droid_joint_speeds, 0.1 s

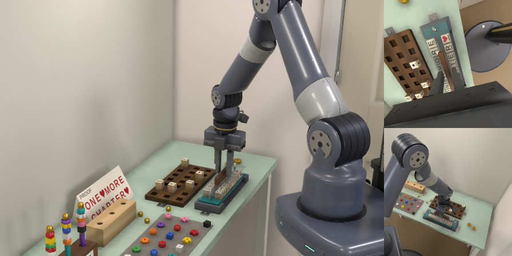R joints 79 44 100 0 36 -121, 141 -399 79, 0 0 -100, -66 75 0, 22. Torso joints 532. Base. Camera 940 1095 836, -40 -85 -35, -91 42 2

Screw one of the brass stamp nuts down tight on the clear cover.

[0.10, -0.18, -0.14, 0.00, 0.32, -0.02, 0.80, -0.001, 0.000, 0.000, 0.00]
